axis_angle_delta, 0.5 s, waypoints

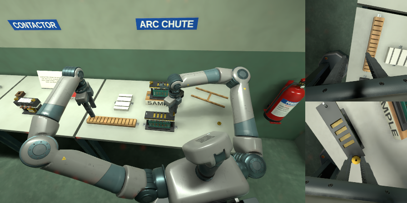R 465 9 164, 0 0 -100, 57 -82 0, 26. L 498 483 278, 0 0 -100, 100 0 0, 60. Base. Camera -109 203 923, 68 -8 -73, -18 -98 -6

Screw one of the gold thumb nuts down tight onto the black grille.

right position: 0.1 0.0 -1.0; gripper: 1.8
left position: 0.0 0.0 0.0
base: 0.0 0.0 0.0
